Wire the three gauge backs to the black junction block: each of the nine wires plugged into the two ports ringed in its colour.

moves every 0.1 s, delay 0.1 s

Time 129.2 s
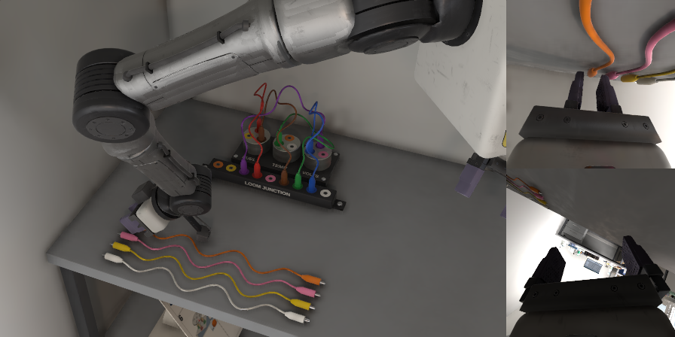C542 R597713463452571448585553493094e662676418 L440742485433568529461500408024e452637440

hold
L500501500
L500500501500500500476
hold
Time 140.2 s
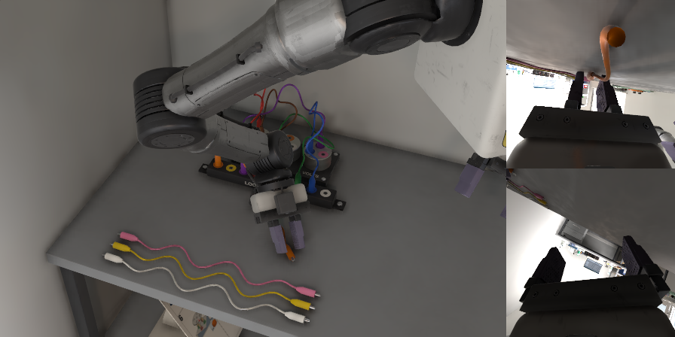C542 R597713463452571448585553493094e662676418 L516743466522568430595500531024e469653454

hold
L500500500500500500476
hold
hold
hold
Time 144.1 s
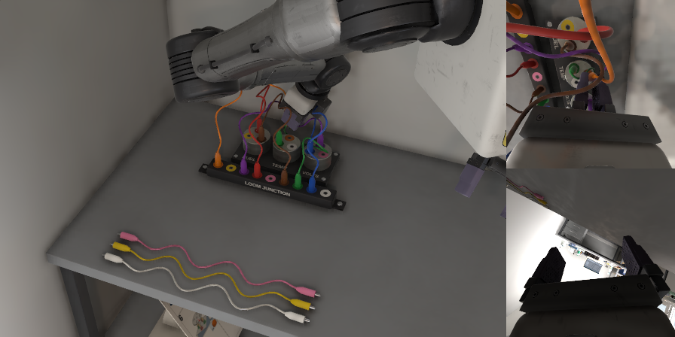C542 R597713463452571448585552493094e662676418 L519726539470593523560500580011e480649475

L498508497
hold
hold
hold
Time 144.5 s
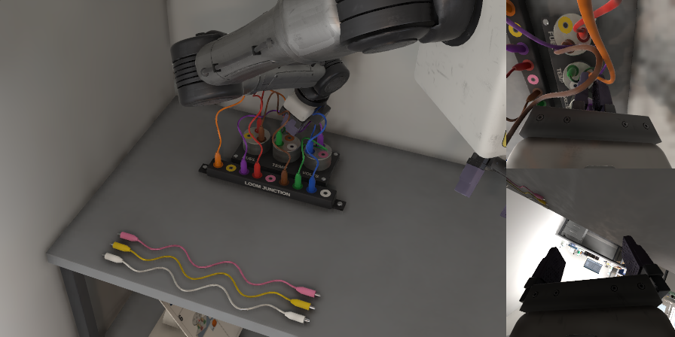C542 R597713463452571448585553493094e662676418 L519729539470593523560500580011e481650475

hold
L497502497
L496503495
L496505495
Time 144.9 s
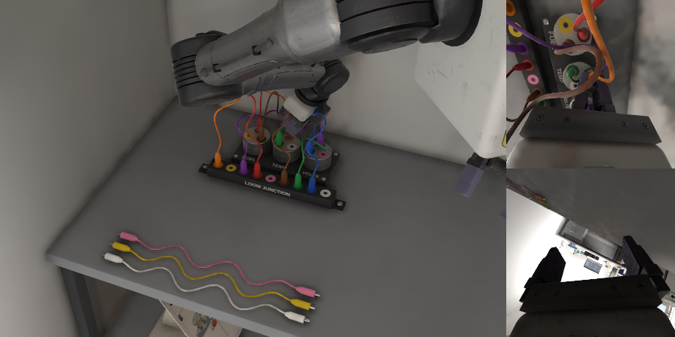C542 R597713463452571448585553493094e662676418 L519729539470593523560500580011e481650475

L496508496
L496509496
L497510496
L498509495
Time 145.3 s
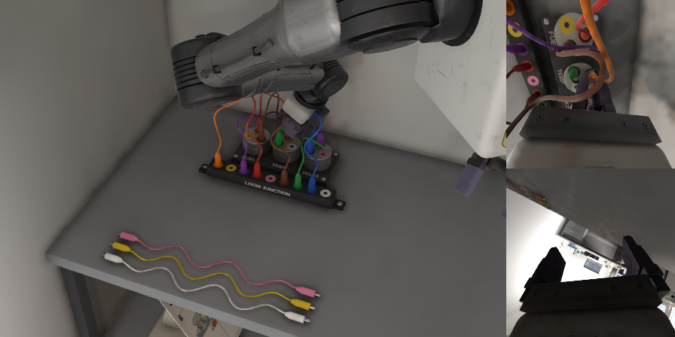C542 R597713463452571448585553493094e662676418 L518730538470593523560500580011e481651474

L500508494
L502507492
L505507490
L507507489
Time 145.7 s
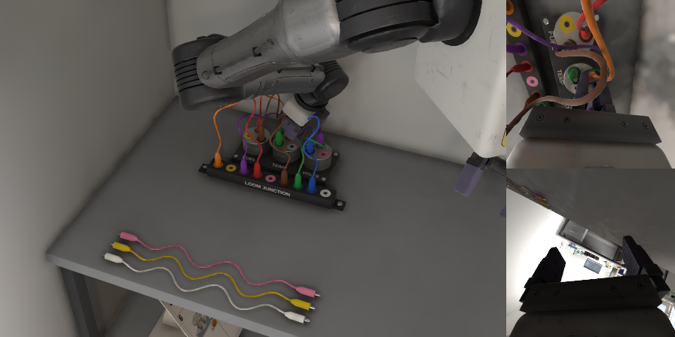C542 R597713464452571448585553493094e662676418 L518731538469592524560500580011e482652474

L508507489
L505508490
L501509493
hold
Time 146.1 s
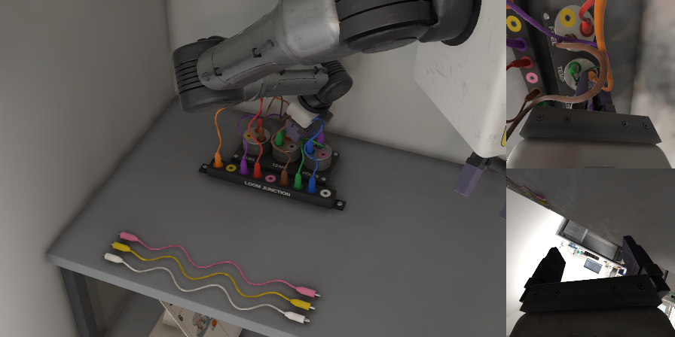C542 R597713464452571448585553493094e662676418 L520731537469592524560499580011e482652474

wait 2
L501508493
hold
L502508492
L503508491
hold
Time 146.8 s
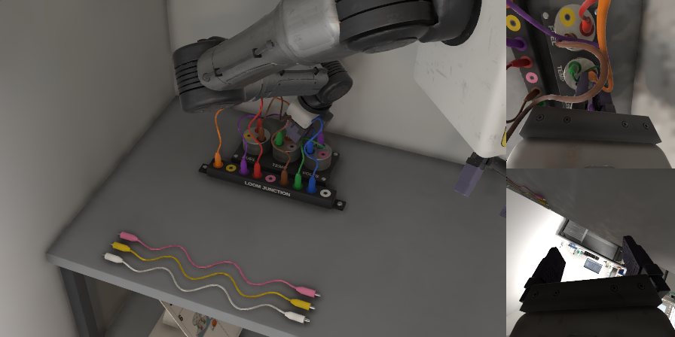C542 R597713464452571448585553493094e662676418 L520731537469592524560499580011e482653474

hold
hold
L502510492
L503513491
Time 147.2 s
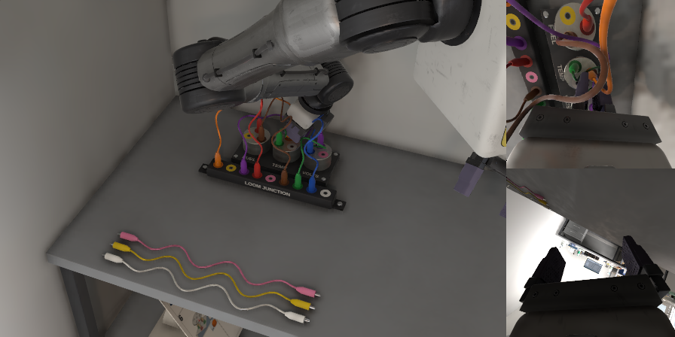C542 R597713464452571448585553493094e662676418 L520731537469592524560499580011e482653473

L503515490
L503516490
hold
hold
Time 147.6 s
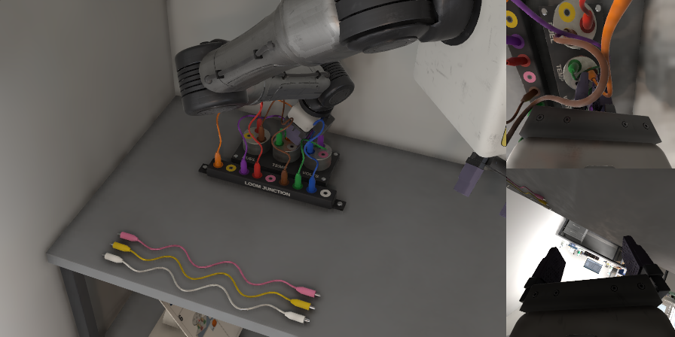C542 R597713464452571449585553493094e662676418 L520732536469592525560499580011e483654473

hold
L501507495
L501502499497501498510e499496504
L501501500498501498506
hold
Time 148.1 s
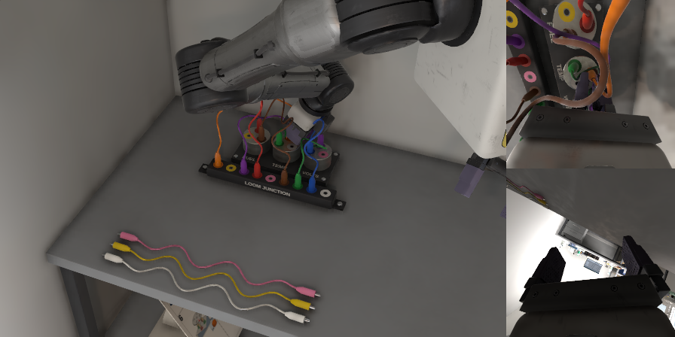C542 R597713463452571448585553493094e662676418 L520732536469592523560500580011e483653474

L501501500500500499500
hold
hold
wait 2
L501497497
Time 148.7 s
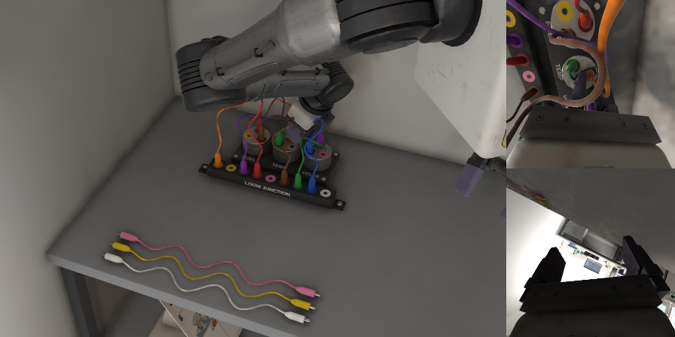C542 R597713463452571448585553493094e662676418 L521732537470593523560500580017e483653475

L503491496
L506481494
L509471493
L513462491e489488502
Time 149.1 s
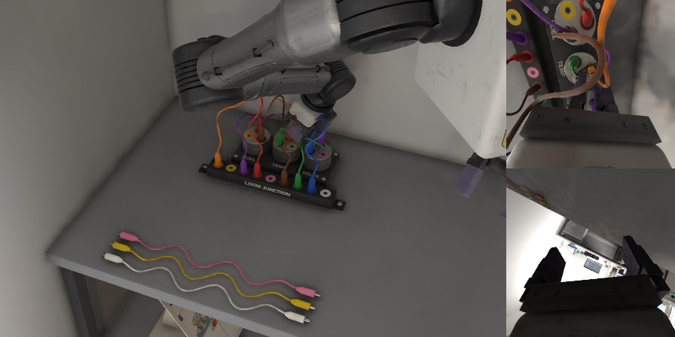C542 R597713463452571448585553493094e662676418 L522728535470593523560500580017e481652474

L516455489e489486504
L516450488e490485505
L515450485500500500514e492487504
L514453479500499500500e492489502
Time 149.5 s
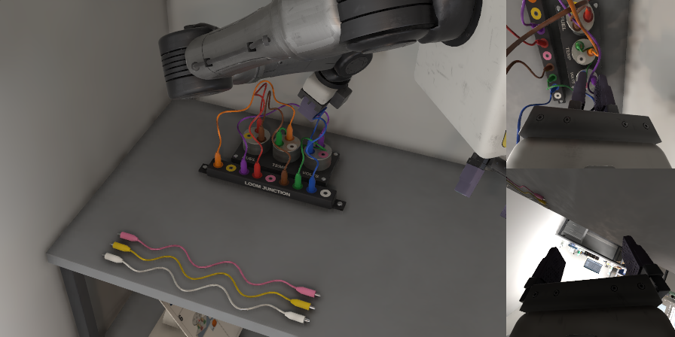C542 R597713463452571448585553493094e662676418 L528710531470593523561500580017e476646475

L510458470499497500500e491492497
L504470459499496500500e488497489
L500484449499496500500e486503480
L497499441497495497500e483507470
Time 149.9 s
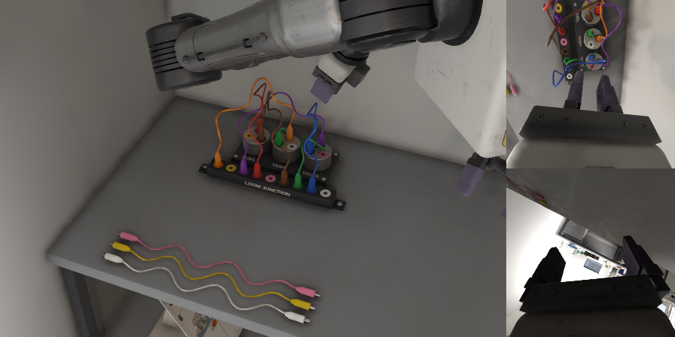C542 R597713463452571448585553493094e662676418 L532693519470593522558499581029e472643474

L496509439495495492500e480507461
L494516440491495485500e475503452
L494520441487495480500e471496446
L494524443485495476500e471489442
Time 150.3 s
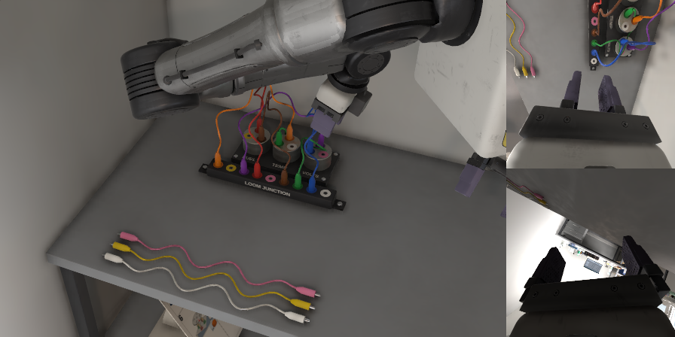C542 R597713463452571448585553493094e662676418 L530695494480597514553499585031e464645458

L494528445485496474500e473484442
L494531448486496474500e477482446
L493534451487495474500
L494537454487495473500
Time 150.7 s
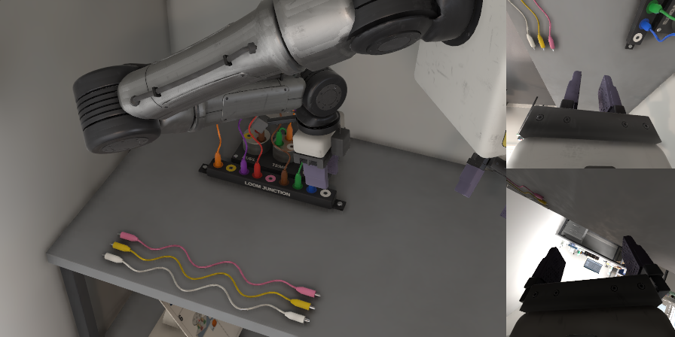C542 R597713463452571448585553493094e662676418 L528706470515599492547500588031e452639435

L494540456487496473500
L494542461488496474500
L494542467489496476500
L496533477493496481500
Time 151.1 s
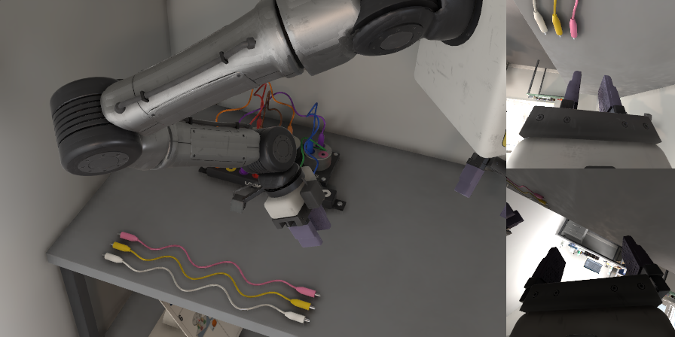C542 R597713463452571448585553493094e662676418 L525723452551583476541501591031e450636422

L498522486496497487500
L499511494498499493500
hold
hold
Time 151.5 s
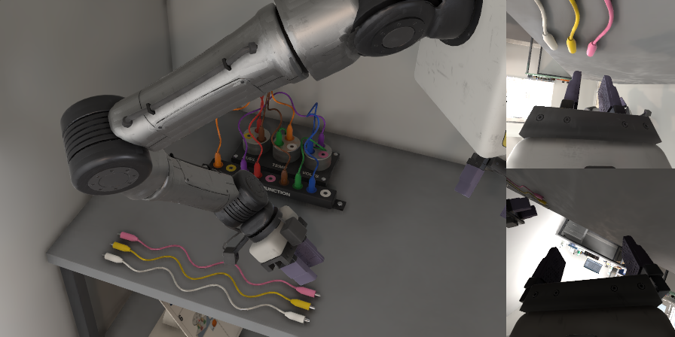C542 R597713463452571448585553493094e662676418 L523733445568568473537500593031e453641419

hold
L500503498500500501493
L500508497
L500513496500501500500
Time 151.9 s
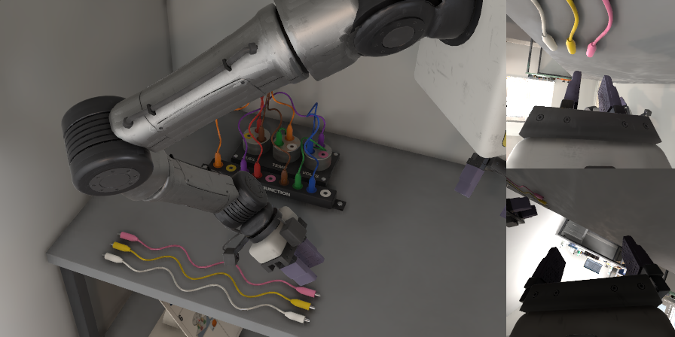C542 R597713463452571448585553493094e662676418 L523734445568568473537500593031e453641419

L499517497
L500517498
L500514498
L500510499
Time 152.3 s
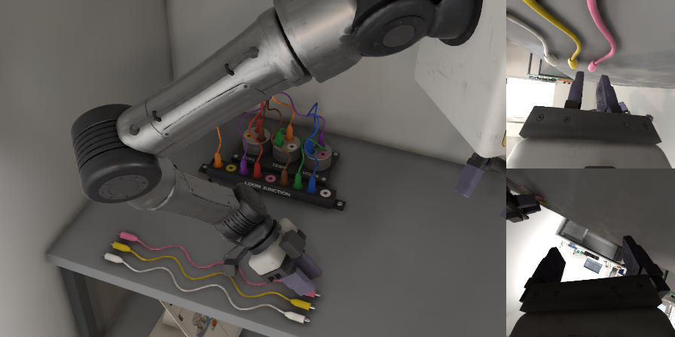C542 R597713463452571448585553493094e662676418 L523740443568568472538500592024e455645420

L499507500
hold
hold
hold
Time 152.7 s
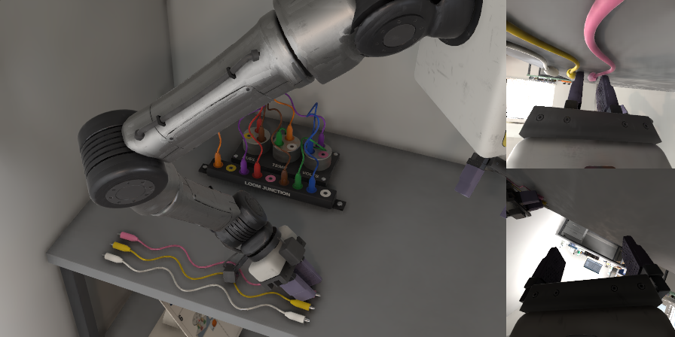C542 R597713463452571448585553493094e662676418 L523743443568568472538500592024e457647420

L500500500500500500476
hold
hold
hold
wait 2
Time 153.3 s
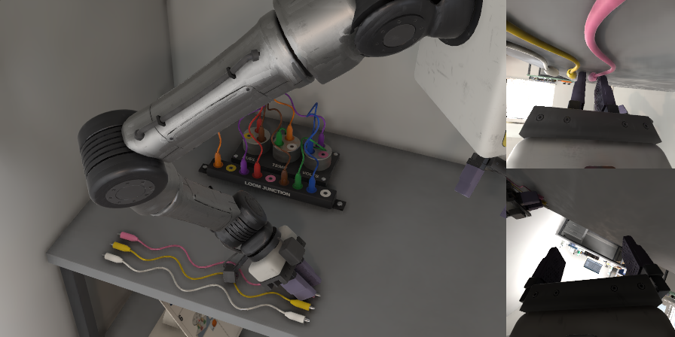C542 R597713463452571448585553493094e662676418 L523743443568568472538500592014e457647420

hold
hold
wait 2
L500495501500501501500
L500490502500502502500
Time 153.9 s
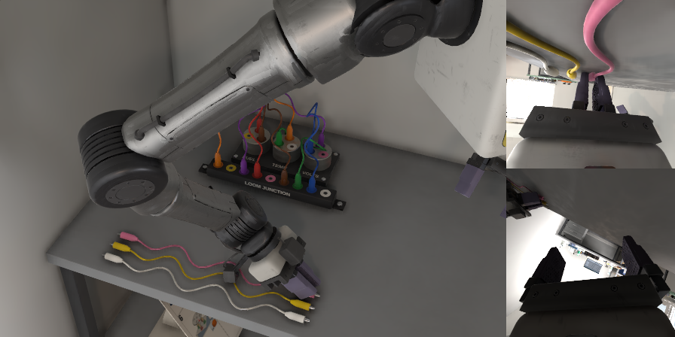C542 R597713463452571448585553493094e662676418 L523743443567568472538500592011e457647420

L498482506502506505500
L498475511505511508500
L497473519507516512500
L495475525509519515500e493488522
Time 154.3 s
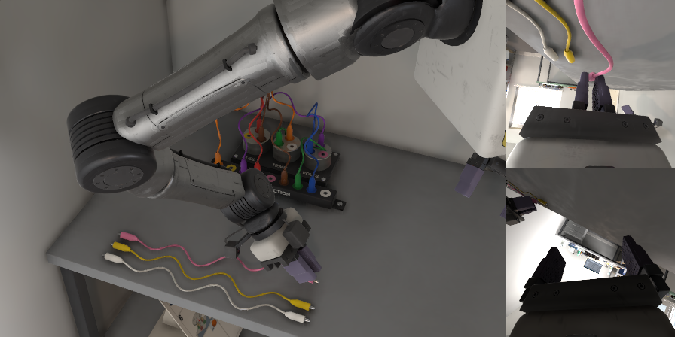C542 R597713463452571448585553493094e662676418 L523734446557576469549499587011e453642422

L493479530511520515500e496492524
L492483533512520514500e499496524
L491488534513520514500
L492490535514521513500
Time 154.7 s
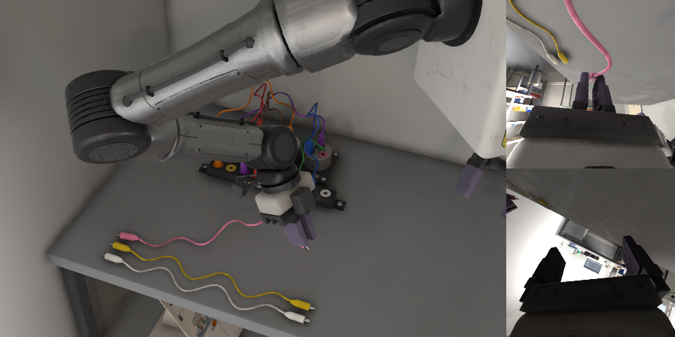C542 R597713463452571448585553493094e662676418 L520726459530590470572499569011e452639431

L492492534515521511500
L491494534516521510500
L491496534517520509500
L491497534518520508500
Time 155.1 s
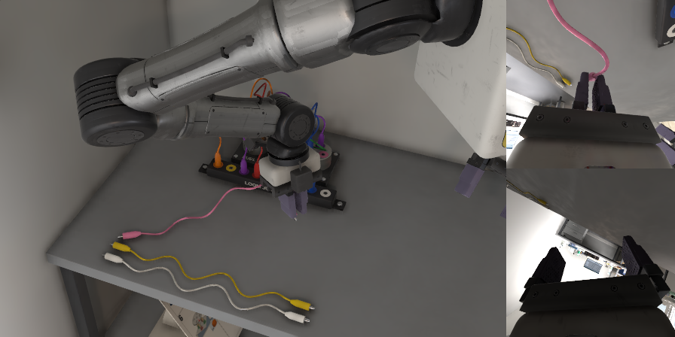C542 R597713463452571448585553493094e662676418 L516723474508599485590499544011e453639439

L491498533518520506500
L491499533518521505500e499495507
L491501533519521504500e498494505
L491502534519520502500
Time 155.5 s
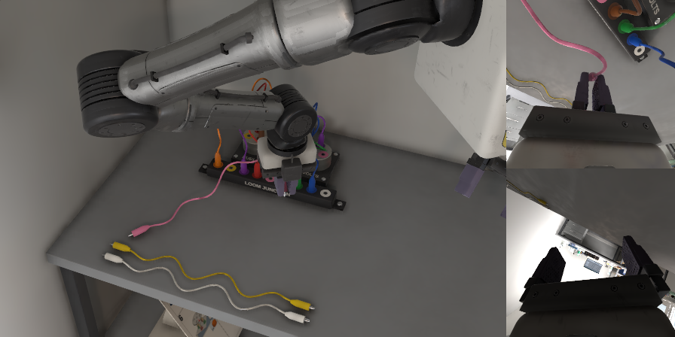C542 R597713463452571448585553493094e662676418 L513722488499599511599499515011e453638443

L490505535517520501500
L490508537515520500500
L492513538510516499500
L494517535506511499500
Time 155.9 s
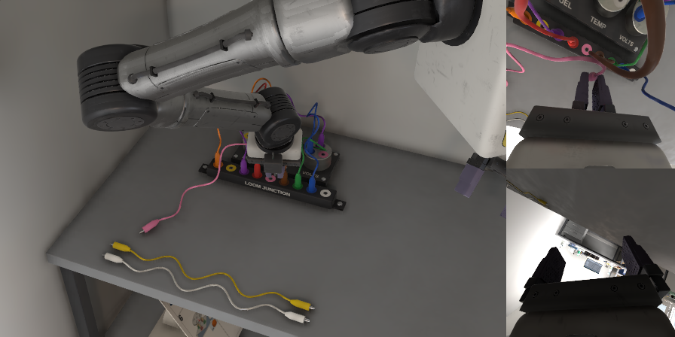C542 R597713463452571448585553493094e662676418 L509725503505594534599500486011e453637444

L498519525503506499500
L499519513501502500500e509508513
L500516504
L500510501
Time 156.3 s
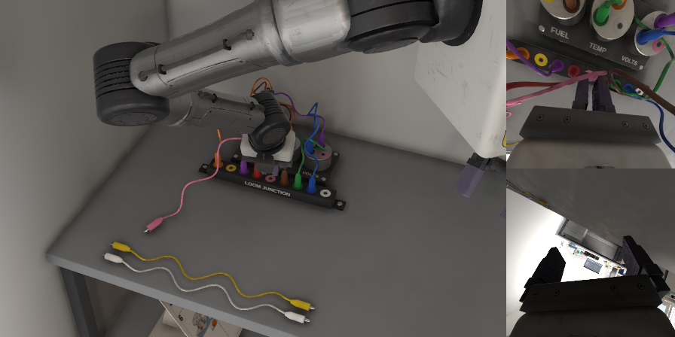C542 R597713463452571448585552493094e662676418 L508733512508593537598500478011e457640451

hold
hold
hold
hold
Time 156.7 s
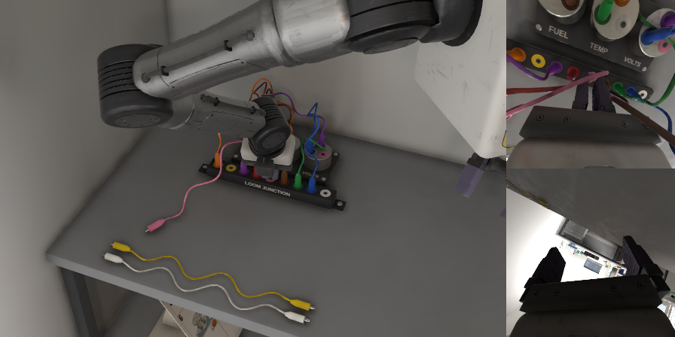C542 R597713463452571448585553493094e662676418 L508735512508593537598500479011e458641451

hold
L499502500
L499505500
L499506499
